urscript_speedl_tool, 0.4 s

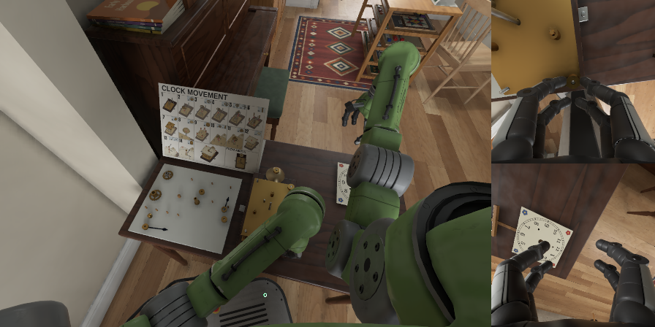R 382 546 511, 0 100 0, -21 0 98, 69, tips 18 -43 146, 18 43 147, -18 43 147, -18 -43 147. L 106 635 153, 0 100 0, 92 0 -40, 18, tips 19 16 147, 18 -17 147, -18 -10 145, -18 11 145. Base. Camera 750, 0 82 57, 100 0 0

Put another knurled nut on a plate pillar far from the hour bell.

speedl(in_tool([0.000, 0.000, 0.000, 0.00, 0.00, 0.00]), a=5) # right
rq_move(114) # right
set_thumb([0.000, 0.000, 0.000]) # right
set_index([0.000, 0.000, 0.000]) # right
set_middle([0.000, 0.000, 0.000]) # right
set_ring([0.000, 0.000, 0.000]) # right
speedl(in_tool([0.000, 0.000, -0.002, 0.00, 0.00, 0.01]), a=5) # left
rq_move(212) # left
set_thumb([0.000, 0.012, 0.003]) # left
set_index([-0.003, -0.017, 0.003]) # left
set_middle([0.000, -0.005, 0.001]) # left
set_ring([0.000, 0.005, 0.001]) # left
set_base([0.000, 0.000, 0.000])
